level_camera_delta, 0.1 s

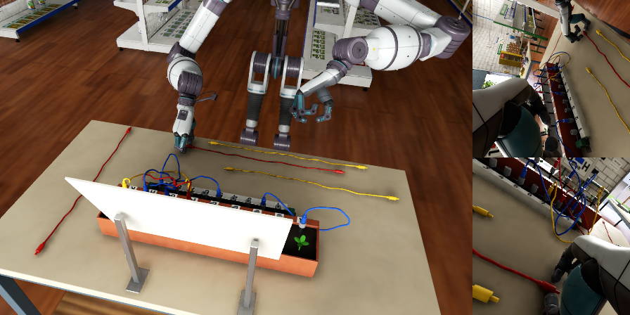R -163 862 1022, 1 100 0, -30 0 -95, 9, tips 24 37 133, 26 79 135, 9 54 93. L 265 614 869, 5 77 -64, 100 0 7, 12, tips 25 -35 133, 26 -81 135, 9 -54 93. Base. Camera 861, 3 66 75, 100 -4 0

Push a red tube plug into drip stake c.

R500503500500500500501t500500499i500500500m500500500 L500500500500500500499t500500500i500499500m500500500 B500500500
